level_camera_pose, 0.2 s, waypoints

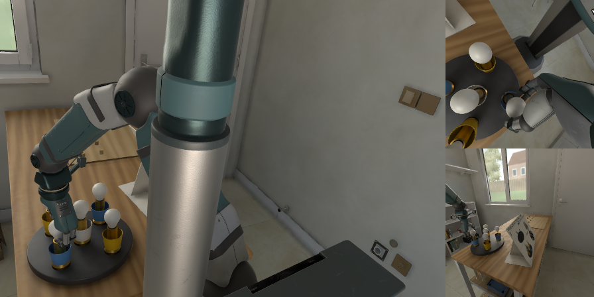R -345 634 694, -44 80 41, 59 60 -54, 52, tips 15 13 124, 21 81 126, 4 80 125. Base. Camera 796, 6 44 89, 99 -14 0
R414659423456580541559560446052t500500500i500500500m500500500 B500500500

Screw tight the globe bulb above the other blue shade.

R414659423456580541558560445041t500506500i500495500m500495500
